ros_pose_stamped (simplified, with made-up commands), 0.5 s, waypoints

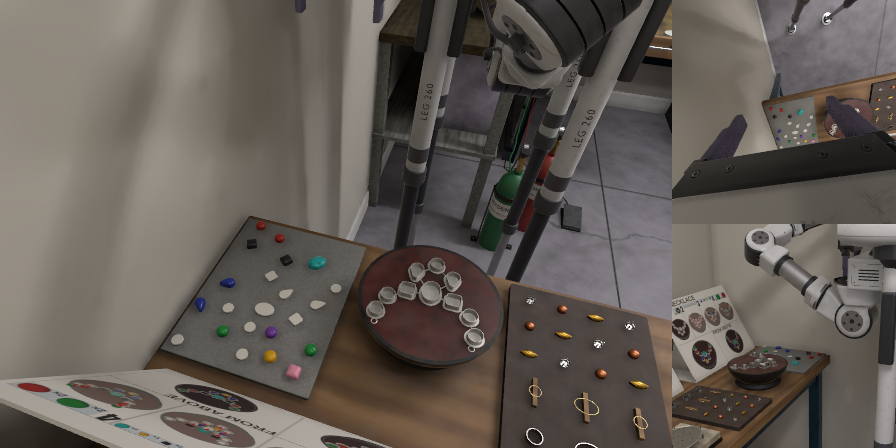R 344 -287 359, 0 0 -100, 0 100 0, 110. Camera 994 -75 590, -67 -22 -71, -32 95 1
pose: {position: {x: 0.3438, y: -0.2872, z: 0.3591}, orientation: {x: 0.000, y: -1.000, z: 0.000, w: 0.000}}
gripper: {position: 0.1100}

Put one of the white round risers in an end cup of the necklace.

pose: {position: {x: 0.3753, y: -0.2878, z: 0.3398}, orientation: {x: 0.000, y: -1.000, z: 0.000, w: 0.000}}
gripper: {position: 0.0700}
